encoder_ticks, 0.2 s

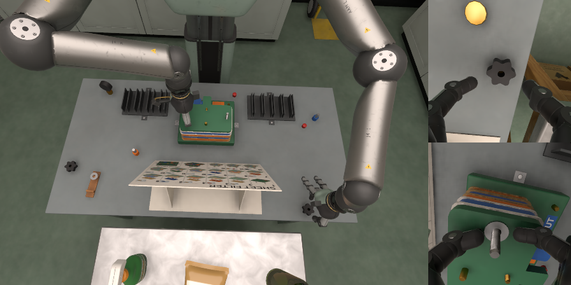R joints 92 20 -116 128 -68 -14 -2, 332 -79 135, 0 0 -100, -96 -28 0, 30, tips 0 -26 129, 23 94 137, 0 22 130, -23 88 141. L joints 81 30 -118 44 -61 17 -67, 643 391 61, 0 0 -100, 100 5 0, 52, tips 0 36 145, 23 -102 129, 0 -34 147, -23 -101 131. Torso joints 862. Base. Camera 742 18 906, -37 1 -93, -2 100 3
3091,2280,725,3504,1273,1883,2025,30,0,-26,129,23,94,137,0,22,130,-23,88,141,2970,2392,703,2548,1359,2241,1284,52,0,36,145,23,-102,129,0,-34,147,-23,-101,131,862,0,0,2048

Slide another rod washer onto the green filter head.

3091,2280,726,3504,1273,1883,2025,40,0,-30,128,23,99,131,0,27,130,-23,97,134,2970,2392,703,2548,1359,2241,1284,53,0,36,145,23,-102,130,0,-33,147,-23,-103,129,862,0,0,2048
